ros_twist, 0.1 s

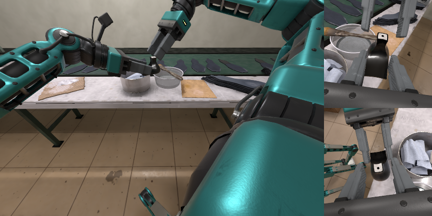R 399 -333 175, 20 64 -74, 95 -31 0, 47. L 412 -294 132, -27 -88 -39, -95 30 0, 41. Camera 99 -60 276, 53 -54 -65, -71 -70 0

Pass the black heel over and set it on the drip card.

right_twist: {linear: {x: 0.010, y: 0.020, z: -0.020}, angular: {x: 0.00, y: 0.00, z: 0.00}}
right_gripper: {position: 0.047}
left_twist: {linear: {x: 0.000, y: 0.000, z: 0.000}, angular: {x: 0.00, y: 0.00, z: 0.00}}
left_gripper: {position: 0.031}
